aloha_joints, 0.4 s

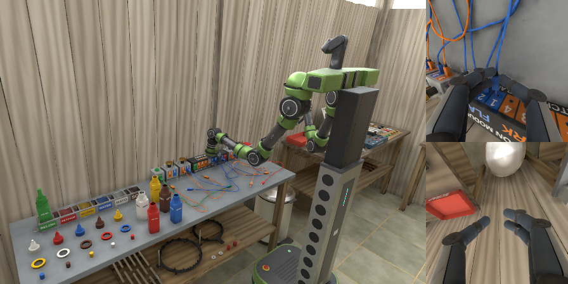R joints 25 12 131 -36 -104 -115, 483 -460 270, 43 -11 -90, 19 98 -3, 23, tips 0 -21 146, 12 19 147, -12 19 147. L joints 9 22 82 -11 -98 -103, 601 259 57, 2 -47 -88, 7 88 -47, 5, tips 0 10 143, 12 -10 146, -12 -13 146. Torso joints 698. Base. Camera -673 1376 902, 71 -60 -38, -63 -78 5
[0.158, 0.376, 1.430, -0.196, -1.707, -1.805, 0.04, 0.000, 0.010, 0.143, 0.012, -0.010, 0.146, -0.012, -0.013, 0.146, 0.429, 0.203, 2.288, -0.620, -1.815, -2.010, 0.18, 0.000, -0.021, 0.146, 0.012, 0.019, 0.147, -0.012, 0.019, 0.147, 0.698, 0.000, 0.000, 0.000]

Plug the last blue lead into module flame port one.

[0.158, 0.381, 1.392, -0.195, -1.668, -1.793, 0.00, 0.000, -0.013, 0.130, 0.012, 0.009, 0.136, -0.012, 0.007, 0.136, 0.429, 0.203, 2.288, -0.621, -1.815, -2.010, 0.18, 0.000, -0.021, 0.146, 0.012, 0.020, 0.147, -0.012, 0.019, 0.147, 0.698, 0.000, 0.000, 0.000]
